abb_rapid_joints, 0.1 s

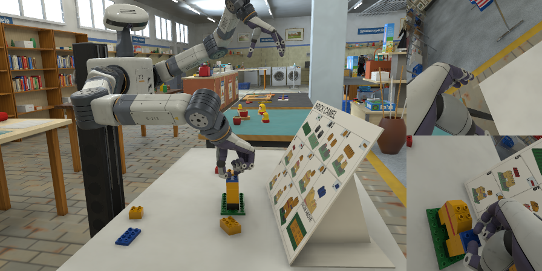R joints 68 66 -64 61 113 -74 -66, 580 -489 89, 1 1 -100, 58 82 1, 4, tips 17 33 106, 18 61 107, 6 43 74, -10 40 66, -22 39 60. L joints 112 8 -73 66 70 -97 54, 628 -9 409, 0 0 -100, -100 0 0, 96, tips 15 12 123, 21 -106 124, 4 -106 125, -13 -107 122, -28 -104 102. Torso joints 586. Base. Camera 715 -1287 383, -25 94 -22, 97 25 -4
T_ROB_R: MoveAbsJ [68.3,66.0,-63.8,61.3,113.3,-74.3,-65.9], vmax, fine, tool0;
T_ROB_R: g_MoveTo 4.2;
T_ROB_R: Set_thumb [17.4,33.0,106.3];
T_ROB_R: Set_index [18.0,61.0,107.5];
T_ROB_R: Set_middle [6.3,43.4,74.1];
T_ROB_R: Set_ring [-10.0,40.3,65.9];
T_ROB_R: Set_little [-21.5,39.4,59.8];
T_ROB_L: MoveAbsJ [111.7,7.8,-73.0,65.6,70.0,-96.8,54.4], vmax, fine, tool0;
T_ROB_L: g_MoveTo 96.0;
T_ROB_L: Set_thumb [15.1,12.0,123.1];
T_ROB_L: Set_index [21.1,-105.7,124.2];
T_ROB_L: Set_middle [4.0,-106.2,125.3];
T_ROB_L: Set_ring [-12.5,-106.9,121.5];
T_ROB_L: Set_little [-28.1,-104.4,102.2];
Set_torso [586.3];
Set_base [0.0,0.0,0.0];

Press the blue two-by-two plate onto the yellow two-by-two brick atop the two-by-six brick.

T_ROB_R: MoveAbsJ [69.5,66.4,-63.4,62.1,112.4,-75.7,-64.4], vmax, fine, tool0;
T_ROB_R: g_MoveTo 9.9;
T_ROB_R: Set_thumb [17.4,29.8,108.9];
T_ROB_R: Set_index [17.0,64.9,111.5];
T_ROB_R: Set_middle [6.3,43.4,74.2];
T_ROB_R: Set_ring [-10.0,40.3,66.0];
T_ROB_R: Set_little [-21.3,39.5,59.9];
T_ROB_L: MoveAbsJ [111.8,7.8,-73.0,65.6,70.0,-96.8,54.4], vmax, fine, tool0;
Set_base [0.0,-0.1,0.0];
